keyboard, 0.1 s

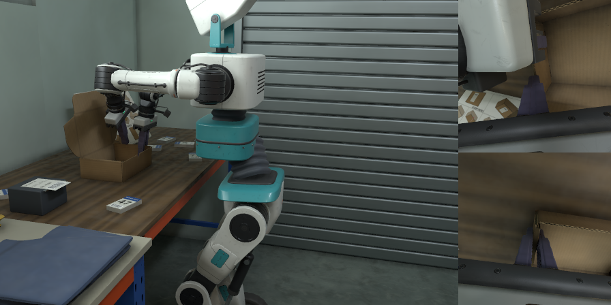R -352 444 1644, -15 99 4, -24 0 -97, 9. L -421 389 1657, 4 88 48, -26 47 -84, 0. Base. Camera 483, 1 25 97, 100 -3 0

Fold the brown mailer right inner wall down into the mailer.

R> f3 x2 L> a1 f10 s2
